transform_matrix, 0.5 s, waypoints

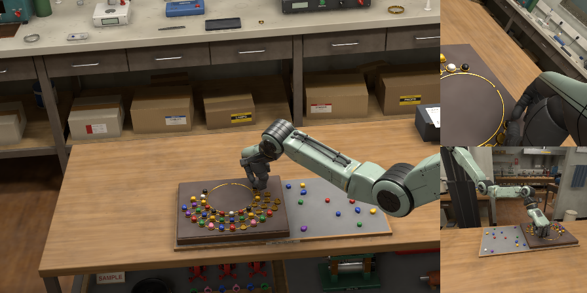R 774 293 53, 0 0 -100, 100 0 0, 0, tips 22 42 128, 24 69 131, 8 53 89, -14 48 79. Camera -637 890 1216, 78 -28 -56, -38 -92 -7
matrix: 0.003 1.000 -0.001 0.774 1.000 -0.003 0.000 0.293 0.000 -0.001 -1.000 0.053; gripper: 0.000; thumb: 0.022 0.042 0.128; index: 0.024 0.069 0.131; middle: 0.008 0.053 0.089; ring: -0.014 0.048 0.079

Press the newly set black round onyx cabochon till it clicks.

matrix: 0.003 1.000 -0.002 0.774 1.000 -0.003 0.000 0.293 0.000 -0.002 -1.000 0.045; thumb: 0.022 0.049 0.129; index: 0.025 0.063 0.131; middle: 0.008 0.053 0.090; ring: -0.014 0.048 0.080
